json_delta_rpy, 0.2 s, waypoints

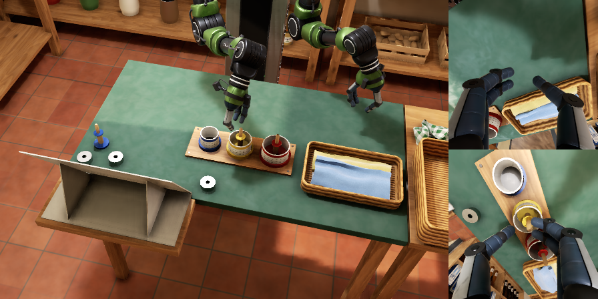R 542 47 143, 0 0 -100, -95 32 0, 26, tips 0 -22 145, 12 21 146, -12 21 146. L 347 441 127, 0 0 -100, 50 86 0, 31, tips 0 25 145, 12 -23 146, -12 -23 147. Base. Camera 1524 223 1187, -63 -13 -76, -22 97 1

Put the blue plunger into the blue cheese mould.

{"right": {"position": {"x": 6.4, "y": -42.2, "z": 7.5}, "rotation": {"roll": -0.1, "pitch": 0.1, "yaw": -3.8}, "thumb": {"thumb_x": 0.0, "thumb_y": 0.4, "thumb_z": 0.0}, "index": {"index_x": 0.0, "index_y": -0.2, "index_z": -0.1}, "middle": {"middle_x": 0.0, "middle_y": 0.1, "middle_z": -0.1}}, "left": {"position": {"x": 0.0, "y": -0.2, "z": 0.1}, "grip": 0.25, "thumb": {"thumb_x": 0.0, "thumb_y": 0.1, "thumb_z": 0.0}, "index": {"index_x": 0.0, "index_y": -0.4, "index_z": 0.3}, "middle": {"middle_x": 0.0, "middle_y": -0.3, "middle_z": -0.1}}, "base": {"forward": 0.0, "left": -0.1, "turn_left": 0.0}}
